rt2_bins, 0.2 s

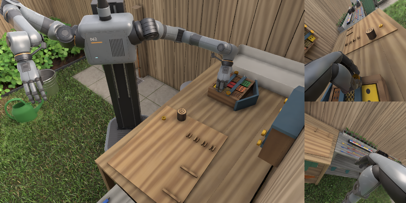R 450 -261 354, 0 1 -100, 94 34 1, 96, tips 17 -13 122, 29 106 123, 6 107 125, -18 107 121. L 208 621 99, 0 -1 -100, -93 36 0, 15, tips 18 -30 124, 25 -59 125, 6 -62 124, -13 -42 57. Base. Camera 1196 232 946, -73 -1 -68, 3 100 -5

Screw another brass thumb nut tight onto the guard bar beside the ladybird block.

0 128 128 128 128 128 128 0 128 128 128 128 128 128 128 128 128 128 128 128 127 129 129 128 127 49 254 128 128 128 128 128 128 128 128 128 128 128 128 128 128 128
